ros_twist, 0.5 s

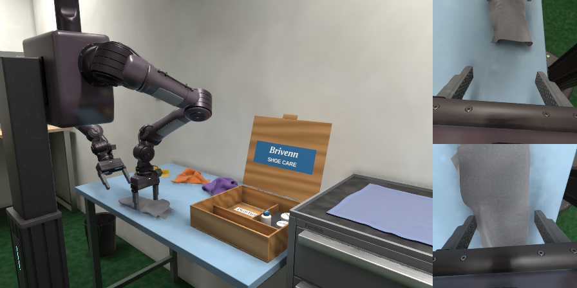R 284 -19 29, -1 0 -100, -99 -13 1, 88. L 284 199 58, 0 -72 -69, -100 0 0, 95. Base. Camera -363 -1035 523, 71 68 -21, 69 -72 0

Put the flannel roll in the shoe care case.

right_twist: {linear: {x: 0.001, y: 0.000, z: -0.024}, angular: {x: 0.00, y: 0.00, z: 0.00}}
right_gripper: {position: 0.088}
left_twist: {linear: {x: 0.000, y: 0.000, z: 0.000}, angular: {x: 0.00, y: 0.00, z: 0.00}}
left_gripper: {position: 0.095}
cmd_vel: {linear: {x: 0.000, y: 0.000}, angular: {z: 0.000}}
